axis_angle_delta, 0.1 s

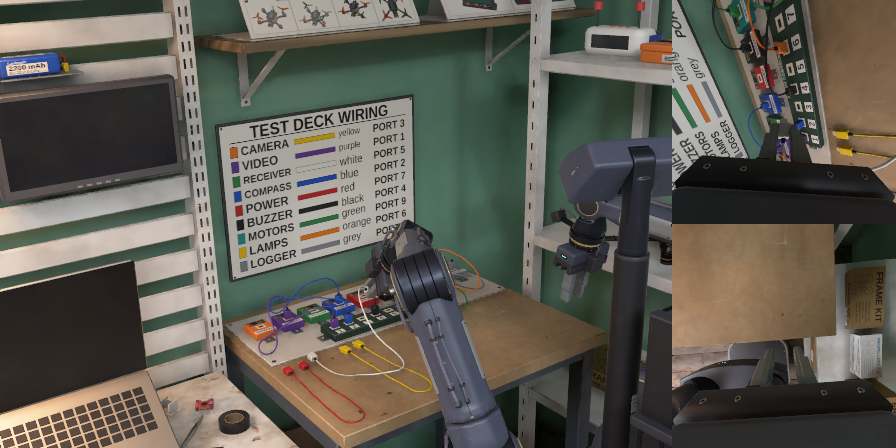R 288 -236 130, 21 0 -98, 0 -100 0, 27. L 603 68 116, 70 0 -71, -67 34 -66, 15. Base. Camera -767 988 821, 81 -49 -32, -53 -84 -5

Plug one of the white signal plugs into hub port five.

right position: 0.0 0.0 0.0
left position: 0.8 -4.0 -0.3; rotation: 0.70 0.00 -0.72 25.8; gripper: 0.0
base: 0.0 0.0 0.0
